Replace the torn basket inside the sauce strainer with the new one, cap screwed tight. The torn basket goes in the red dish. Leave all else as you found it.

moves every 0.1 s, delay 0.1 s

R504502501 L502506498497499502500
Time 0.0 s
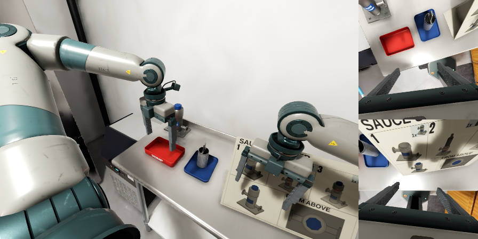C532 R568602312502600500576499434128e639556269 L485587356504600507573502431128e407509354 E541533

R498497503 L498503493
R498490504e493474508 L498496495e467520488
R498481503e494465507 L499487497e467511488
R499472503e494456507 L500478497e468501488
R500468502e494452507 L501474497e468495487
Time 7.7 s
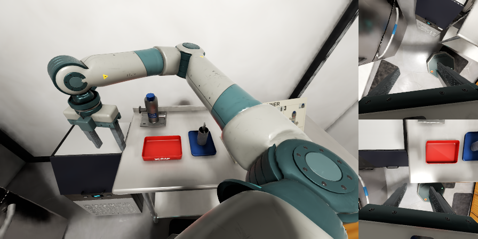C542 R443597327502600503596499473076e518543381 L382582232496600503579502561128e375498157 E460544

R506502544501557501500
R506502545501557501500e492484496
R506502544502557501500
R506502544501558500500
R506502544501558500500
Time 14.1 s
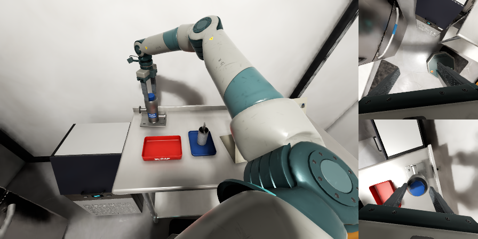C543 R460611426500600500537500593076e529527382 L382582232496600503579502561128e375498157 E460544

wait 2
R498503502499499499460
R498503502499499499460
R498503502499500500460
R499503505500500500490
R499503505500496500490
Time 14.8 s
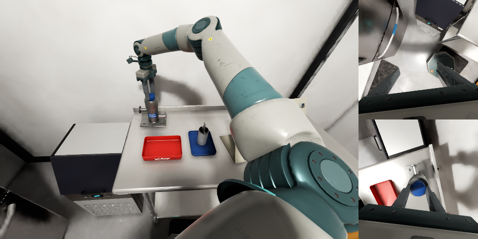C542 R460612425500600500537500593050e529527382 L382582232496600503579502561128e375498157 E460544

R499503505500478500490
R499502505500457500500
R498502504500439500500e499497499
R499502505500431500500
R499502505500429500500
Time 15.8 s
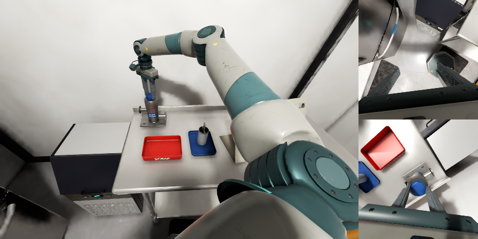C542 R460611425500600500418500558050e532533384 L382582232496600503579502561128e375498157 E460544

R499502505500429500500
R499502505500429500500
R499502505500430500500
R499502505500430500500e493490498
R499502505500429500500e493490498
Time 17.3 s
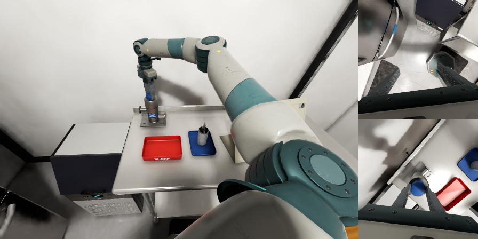C542 R460611425500600500569500428050e534540385 L382582232496600503579502561128e375498157 E460544

R499502505500429500500e492489498
R499502505500429500500e492489498
R499502505500433500500
R499502505500451500500
hold
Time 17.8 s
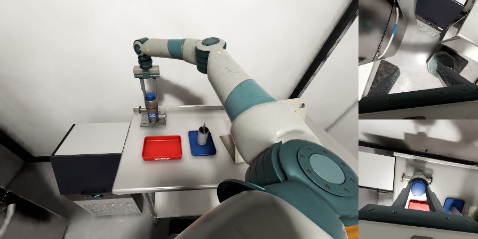C542 R460611425500600499599500517050e534541385 L382582232496600503579502561128e375498157 E460544

R499503505500489500500
hold
hold
hold
R499502504501507500512
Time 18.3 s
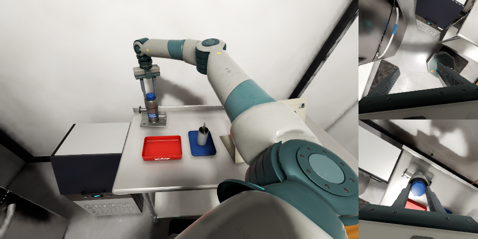C542 R460611425500600499592500540050e534542385 L382582232496600503579502561128e375498157 E460544

R499502504501517500500
R499502503500536500500
R499502502500553500500
R498501502500566500500
R498501502500572500500e491482497
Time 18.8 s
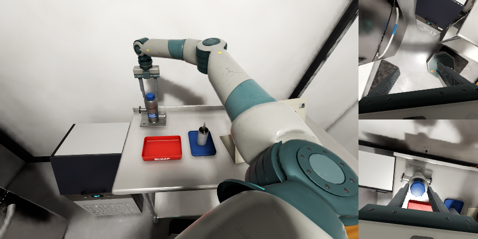C543 R460611425500600500600500500062e535541385 L382582232496600503579502562128e375498156 E460544

R498502503500574500500
R498502503500575501500
R499503503500575501500
R499502503500574501500
R499502503499574500500e490482496
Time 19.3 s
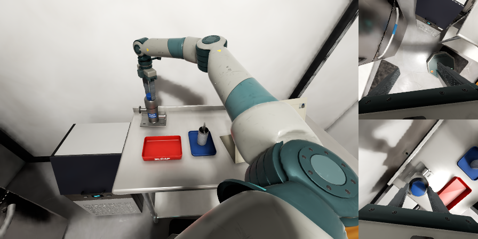C543 R460611425500600501551501414062e535539385 L382582232496600503579502561128e375498157 E460544

R498502503499574500500
R498502503500575500500
R498503503500575500500
R498503503500574500500e493480495
R499503503500574501500
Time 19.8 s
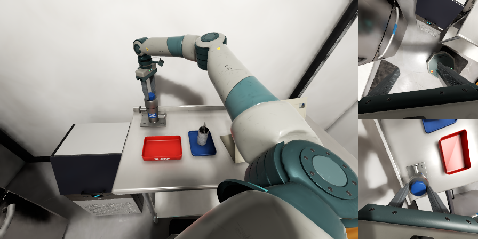C543 R460610425500600500452501413062e534537384 L382582232496600503579502561128e375498157 E460544

R499502503500574501500
R499502503500575500500
R498502503499575500500
R498502503499575500500e489478494
R498502503500574500500
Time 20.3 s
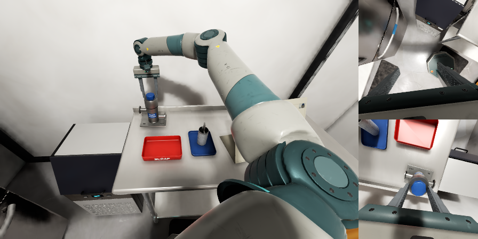C543 R460611425500600500400500498062e534535384 L382582232496600503579502561128e375498157 E460544

R498502503500574500500
R498502503500574500500
R498502503500571500500
R498502503499551500500
R499502503499529500500
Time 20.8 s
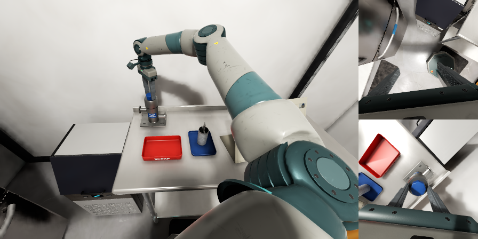C543 R460610425500600501446499584062e533532383 L382582232496600503579502561128e375498157 E460544

hold
R498502503500503500460
R498502503500500500460
R498502503500500500460
R498502503500500500490
R498502503500496500490
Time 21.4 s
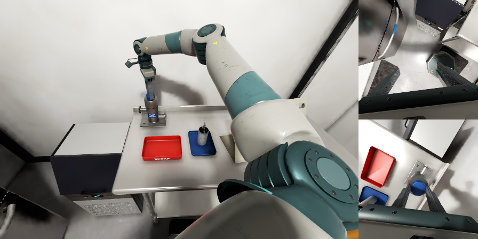C543 R460610425500600500461500592050e532532383 L382582232496600503579502561128e375498157 E460544

R498502503500476500490
R498502503500454500500
R498502503500436500500e494489497
R498502503500429500500
R498502503499426500500
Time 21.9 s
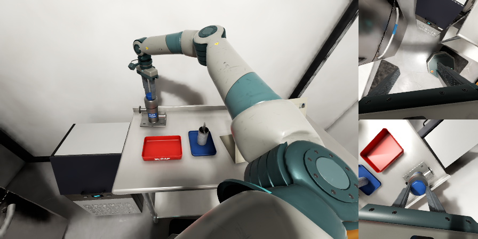C543 R460610425500600500422500562050e533533383 L382582232496600503579502562128e375498156 E460544

R498502503499426500500
R499502503499425500500
R499502502499426500500
R499502502499425500500
R499502502500426500500e494490498
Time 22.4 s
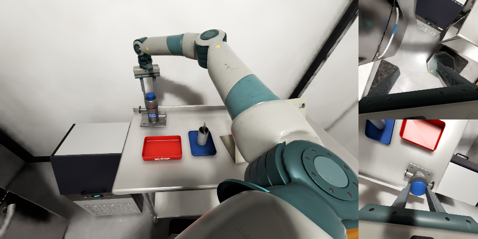C543 R460610425500600500411500455050e534536384 L382582232496600503579502562128e375498156 E460544

R500502503500425500500
R500502503500426499500
R500502503500426499500
R500502503500426499500
R500502503500425499500
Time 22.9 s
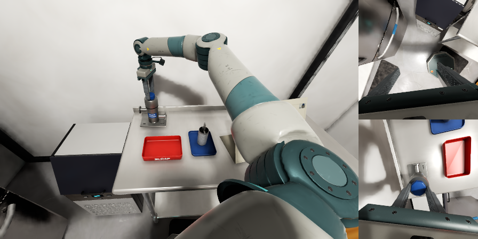C543 R460610425499600500484500401050e535537384 L382582232496600503579502562128e375498156 E460544

R500502504500425499500
R500502504500426499500e492491497
R500502504500426500500e491489498
R500502504500426500500
R500502505500425500500
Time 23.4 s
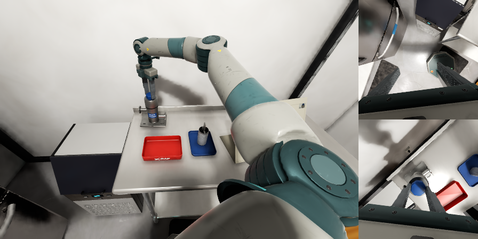C542 R460610425500600500577500436050e535539385 L382582232496600503579502561128e375498157 E460544

R500502505500425500500
R500502505500429500500
R499502505500449500500
R499502505
R499502505500490500500
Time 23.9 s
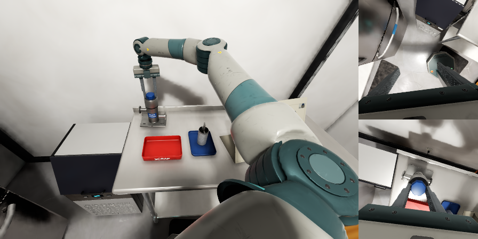C542 R460610425500600500597500524050e535541385 L382582232496600503579502561128e375498157 E460544

hold
hold
hold
R501502503500500500500
hold
hold
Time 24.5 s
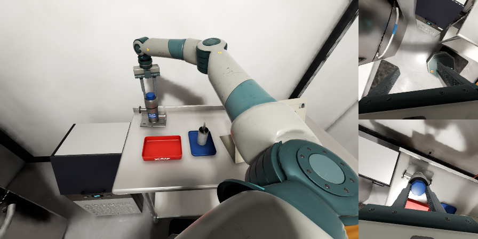C542 R460610425500600500596500529050e535541385 L382582232496600503579502561128e375498157 E460544

hold
R500502504500508500512
R500502504500517500500
R499502504500537500500
R498502504500554500500
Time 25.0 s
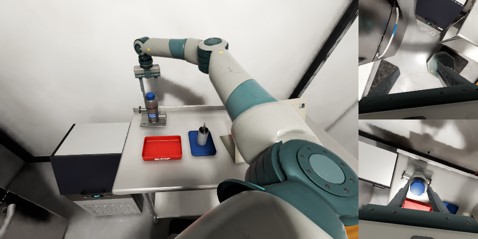C543 R461610425500600500598500519062e536541385 L382582232496600503579502561128e375498157 E460544

R497503503500567500500
R497503503500572500500
R498503503500574500500e493482496
R498502503500574501500
R499502503500574501500
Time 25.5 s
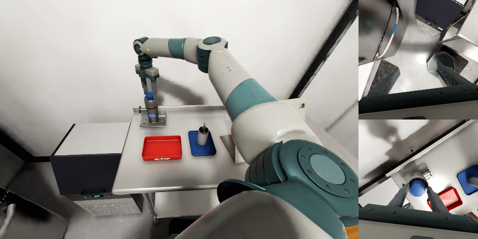C543 R460610425500600501574500433062e535540385 L382582232496600503579502562128e375498157 E460544

R499502502499574501500
R498502503499575501500
R498502503499575500500
R498502503500575500500e491480496
R498502503500574500500
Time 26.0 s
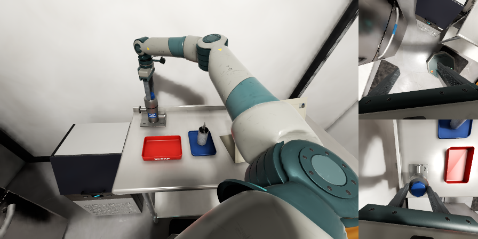C543 R460610425500600500479500402062e535538385 L382582232496600503579502561128e375498157 E460544

R499502503500574500500
R499503503500574500500
R499503503500575500500
R498502503500575501500e490479496
R498502503500574501500
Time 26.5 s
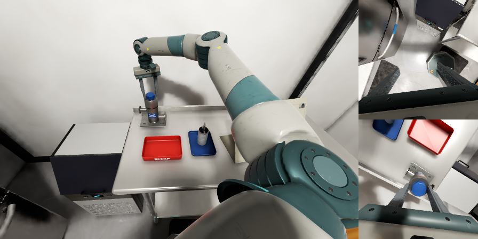C543 R460610425500600501402500479062e534536384 L382582232496600503579502561128e375498157 E460544

R498502503499574501500
R498502502499574500500
R498502503499575500500
R499502503500575500500
R499502503500571500500e490477494
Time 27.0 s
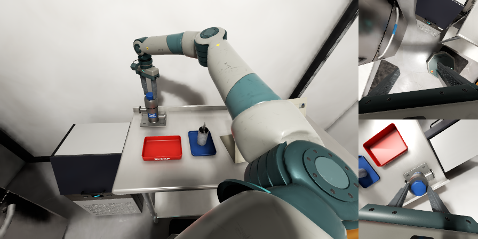C543 R460610425500600500433500574062e534533384 L382582232496600503579502561128e375498157 E460544

R498502503500551500500
hold
R498502503499510500500
R499502503499503500460
R499502503499501500460
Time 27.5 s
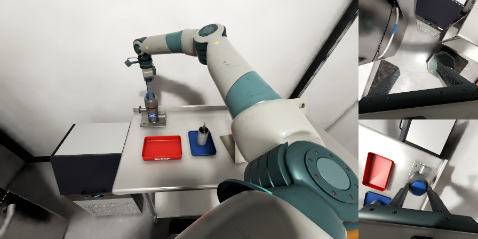C542 R460610425500600501472499596062e533532383 L382582232496600503579502561128e375498157 E460544

R499503503500500500460
R499503503500500500490
R498503503500496500490
R498502502500477500490
R498502502500454500500
R498502502500436500500
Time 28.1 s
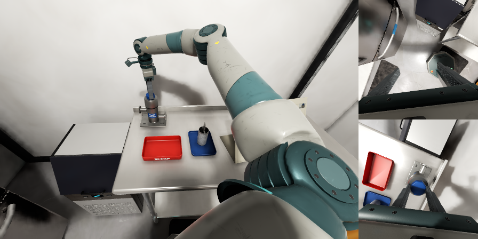C543 R460610425500600501467499594050e533532383 L382582232496600503579502561128e375498157 E460544

R499502502499428500500
R499502502499425500500
R499502502499425500500e494491497
R499502501499425499500
R500502501500425499500
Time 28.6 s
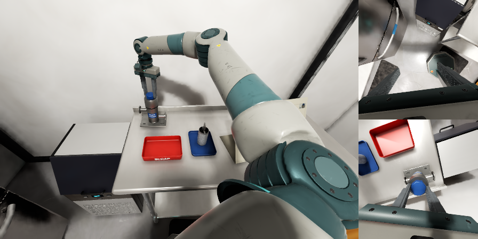C543 R460610425500600501404499528050e535535384 L382582232496600503579502562128e375498156 E460544

R500502501500425499500
R500502501499424499500
R501502501499424498500
R501502501499425498500
R501502502500425498500
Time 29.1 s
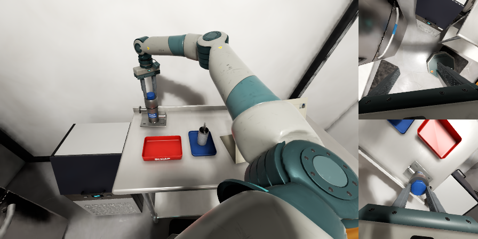C543 R460609425499600501427500431050e536537384 L382582232496600503579502562128e375498156 E460544

R502502502500425498500e491490497
R502502502501425499500
R502502503501425499500
R502502503501425499500
R502502503501425499500
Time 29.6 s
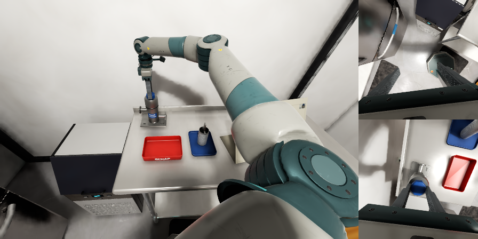C543 R460609424499600499523500403050e536539384 L383583232496600503579502562128e376498156 E460544

R502502504501425499500
R502502504501425500500
R502502504501425500500e495489498
R501502505501429500500
R501502505501448500500
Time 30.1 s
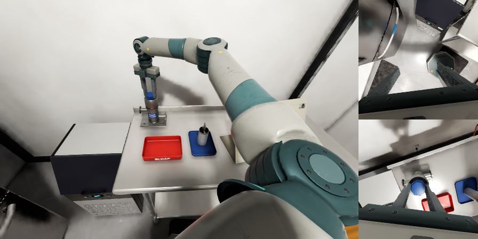C543 R460609424500600500596500471050e536541385 L383583232496600503579502561128e375498157 E460544

hold
R501502505500489500500
hold
hold
hold
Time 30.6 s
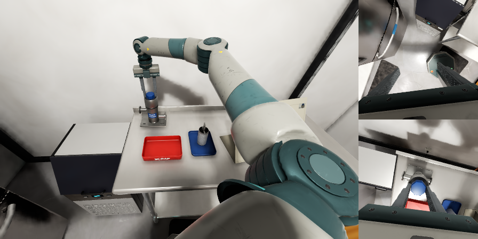C542 R460609424500600500599500516050e536541385 L382582232496600503579502561128e375498157 E460544

R501502503
hold
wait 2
R500502504500507500513
R500503505499516500500
R499502505499535500500
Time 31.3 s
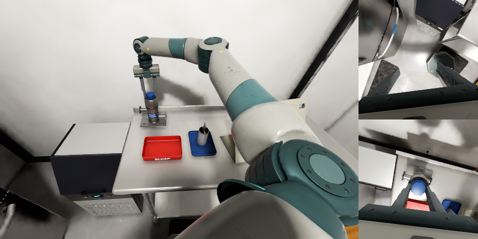C543 R460609424500600501599500515055e536541385 L382582232496600503579502561128e375498157 E460544

R497503504499553500500
R497502503500566500500
R497502503500572500500
R498502503500574500500e492483497
R499502503500575501500
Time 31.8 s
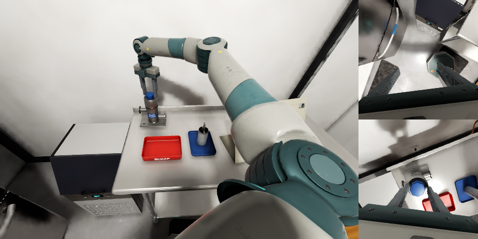C543 R460609425500600500585500448063e535540385 L382582232496600503579502561128e375498157 E460544

R499502503500575501500
R499503503500574500500
R498502503499574500500e490482496
R497502503499574500500
R498502503500575500500
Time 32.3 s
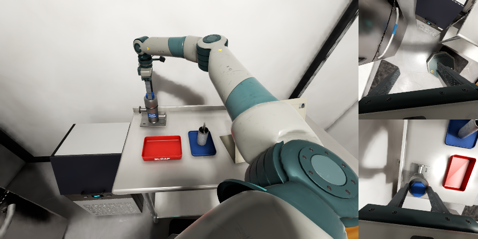C543 R460609425500600500498500400063e535539384 L382582232496600503579502561128e375498157 E460544

R498502503500575500500
R499503503500575500500
R499502503500574500500e490480496
R499502503500574500500
R498502503500574500500
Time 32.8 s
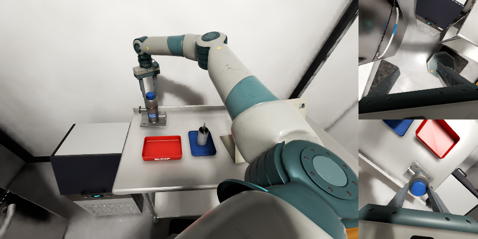C543 R460609425500600500412500452063e534537384 L382582232496600503579502561128e375498157 E460544

R498502503500575500500
R498503503500575500500
R499502503500574501500e490479496
R499503503500574501500
R499502503499574501500
